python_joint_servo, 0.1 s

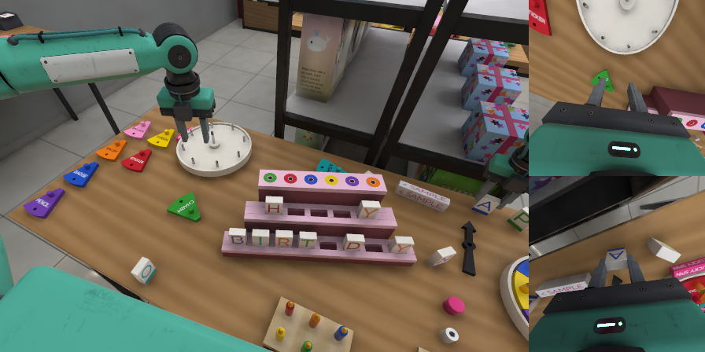R joints 85 48 -97 71 -90 79 -138, 694 -410 850, -1 -1 -100, -31 -95 1, 37. L joints 107 60 -106 108 97 -87 61, 550 337 986, 0 2 -100, 25 -97 -2, 42. Torso joints 598. Base. Camera 131 24 1388, 64 21 -74, 31 -95 0
right.servo_j([1.491, 0.838, -1.699, 1.246, -1.568, 1.385, -2.415])
right.gripper.move(0.037)
left.servo_j([1.871, 1.053, -1.850, 1.890, 1.692, -1.519, 1.068])
left.gripper.move(0.042)
torso.move(0.598)
base.move(0.000, 0.000, 0.000)

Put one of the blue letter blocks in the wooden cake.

right.servo_j([1.528, 0.852, -1.686, 1.282, -1.562, 1.426, -2.404])
right.gripper.move(0.028)
left.servo_j([1.871, 1.054, -1.850, 1.892, 1.692, -1.519, 1.068])
